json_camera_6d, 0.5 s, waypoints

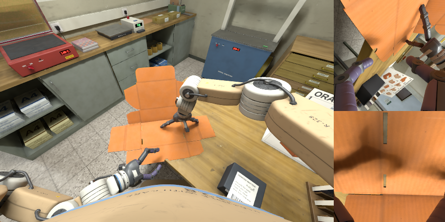R 74 84 669, -2 50 86, -99 12 -9, 126, tips 0 -101 126, 0 104 127. L -40 206 496, 69 -16 71, -11 -99 -12, 60, tips 0 39 146, 0 -38 147. Base. Head 0 52. Camera 1432, 0 -62 -78
{"right": {"position": [0.074, 0.084, 0.669], "rotation": [0.150, 0.857, -0.493, -0.988, 0.119, -0.094], "gripper": 0.126, "thumb": [0.000, -0.101, 0.126], "index": [0.000, 0.104, 0.127]}, "left": {"position": [-0.040, 0.206, 0.496], "rotation": [-0.719, -0.006, 0.695, -0.107, -0.987, -0.120], "gripper": 0.060, "thumb": [0.000, 0.039, 0.146], "index": [0.000, -0.038, 0.147]}, "base": [0.000, 0.000, 0.000], "head": [0.001, 0.902]}

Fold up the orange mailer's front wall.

{"right": {"position": [0.074, 0.091, 0.677], "rotation": [0.151, 0.856, -0.495, -0.988, 0.118, -0.097], "gripper": 0.126, "thumb": [0.000, -0.101, 0.126], "index": [0.000, 0.100, 0.130]}, "left": {"position": [-0.041, 0.219, 0.517], "rotation": [-0.719, -0.006, 0.695, -0.107, -0.987, -0.119], "gripper": 0.060, "thumb": [0.000, 0.038, 0.146], "index": [0.000, -0.038, 0.147]}, "base": [0.000, 0.000, 0.000], "head": [0.001, 0.901]}
